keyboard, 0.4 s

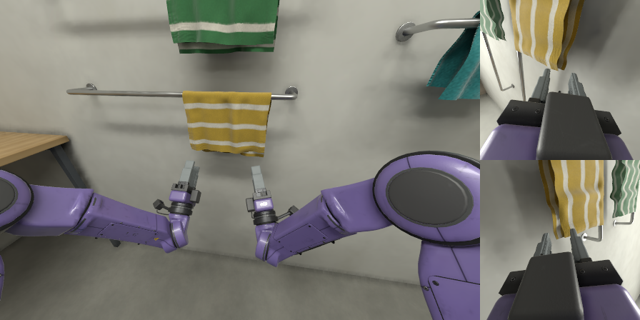R 51 292 422, -14 -55 82, -8 -82 -56, 39. L -161 292 456, 12 -57 81, 8 82 57, 39. Base. Head 0 30. Camera 1072, 0 50 87, 100 0 0

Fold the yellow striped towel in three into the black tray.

R> d1 r7 w10 i12 l2 L> d1 r8 w8 i12 l2
